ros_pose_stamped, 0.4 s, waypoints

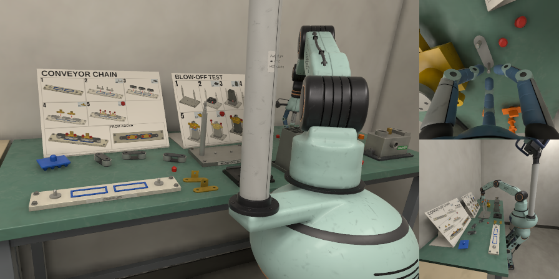R 541 -388 45, 1 0 -100, 73 -69 0, 21, tips 0 -19 147, 16 9 146, -16 9 146. Base. Camera -490 492 394, 86 -40 -31, -40 -91 7
pose: {position: {x: 0.5405, y: -0.3879, z: 0.0448}, orientation: {x: -0.919, y: -0.395, z: -0.004, w: 0.000}}
gripper: {position: 0.0211}
thumb: {thumb_x: 0.0000, thumb_y: -0.0189, thumb_z: 0.1466}
index: {index_x: 0.0158, index_y: 0.0092, index_z: 0.1464}
middle: {middle_x: -0.0159, middle_y: 0.0093, middle_z: 0.1465}
base: {forward: 0.0000, left: 0.0000, turn_left: 0.000}

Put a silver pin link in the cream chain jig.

pose: {position: {x: 0.5394, y: -0.3866, z: 0.0240}, orientation: {x: -0.919, y: -0.395, z: -0.004, w: 0.000}}
gripper: {position: 0.0213}
thumb: {thumb_x: 0.0000, thumb_y: -0.0187, thumb_z: 0.1466}
index: {index_x: 0.0159, index_y: 0.0096, index_z: 0.1463}
middle: {middle_x: -0.0161, middle_y: 0.0096, middle_z: 0.1464}
base: {forward: -0.0001, left: 0.0000, turn_left: 0.000}
